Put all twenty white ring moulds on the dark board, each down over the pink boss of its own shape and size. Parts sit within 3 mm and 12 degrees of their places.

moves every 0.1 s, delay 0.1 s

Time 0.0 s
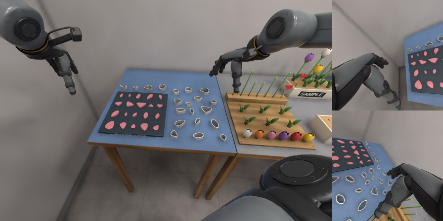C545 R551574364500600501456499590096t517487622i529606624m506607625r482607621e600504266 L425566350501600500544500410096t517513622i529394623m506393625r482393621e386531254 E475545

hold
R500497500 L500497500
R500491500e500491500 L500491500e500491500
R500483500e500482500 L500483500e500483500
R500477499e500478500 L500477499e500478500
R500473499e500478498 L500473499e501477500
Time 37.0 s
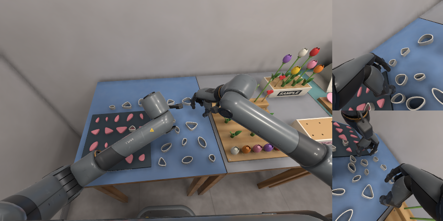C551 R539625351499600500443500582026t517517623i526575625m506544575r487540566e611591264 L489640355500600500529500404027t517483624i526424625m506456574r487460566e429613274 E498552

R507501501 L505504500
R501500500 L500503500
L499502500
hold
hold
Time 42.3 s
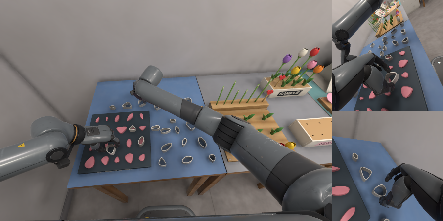C551 R467641385500600499445500584030t517514623i526578625m506544575r487540566e546592302 L440638309500600501411501454016t517476623i526430625m506456566r487458559e371548236 E498552

L492505489499506500500t501495499i500505499
L497504496t501497499i500503499r500500501
L499503499t501497500m500500501
L499502500m500500502r500500502
L500501500
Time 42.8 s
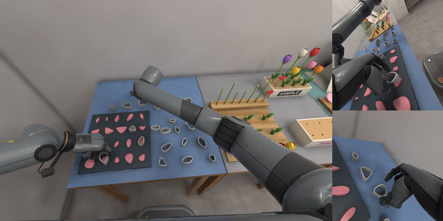C551 R467641385499600499445500584030t517514623i526578625m506544575r487540566e546592302 L437641305501600500408501461017t517476623i526430624m506456566r487458559e371545236 E498552

hold
hold
L500500500
hold
R500504501 L499501499
R500510502 L497504498499498501500
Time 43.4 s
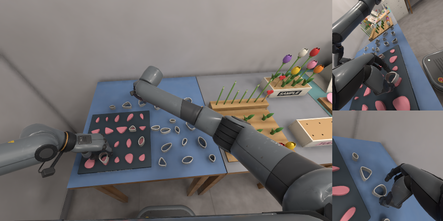C551 R468641385499600499445500584030t517514623i526578625m506544575r487540566e546592302 L437641305501600500408500461017t517476624i526430624m506456568r487458560e371545236 E498552

R500514502 L497506498498498502500
R500515501 L499508499
R500513500 L500508499
R500508500 L500506500
R500504500 L500505500
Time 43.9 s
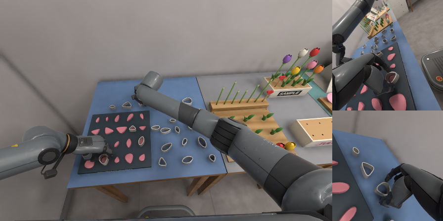C551 R468648385500600499445500584030t517514623i526578625m506544575r487540566e544593301 L436645304499600498409498459017t517476624i526430624m506456568r487458560e371550235 E498552

L500504500
L500503500
hold
hold
hold
Rt500506500i500495500 Lt500498500i500502500
